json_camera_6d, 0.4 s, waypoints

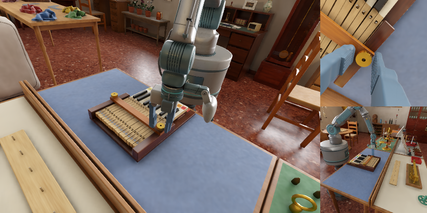R 19 73 559, -10 80 59, 95 26 -19, 36. Base. Camera 1196, 10 -79 -60
{"arm": {"position": [0.019, 0.073, 0.559], "rotation": [0.309, -0.542, 0.781, 0.945, 0.265, -0.190], "gripper": 0.036}, "base": [0.000, 0.000, 0.000]}

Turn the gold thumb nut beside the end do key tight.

{"arm": {"position": [0.015, 0.063, 0.572], "rotation": [-0.635, -0.519, 0.572, 0.765, -0.321, 0.558], "gripper": 0.036}, "base": [0.000, 0.000, 0.000]}
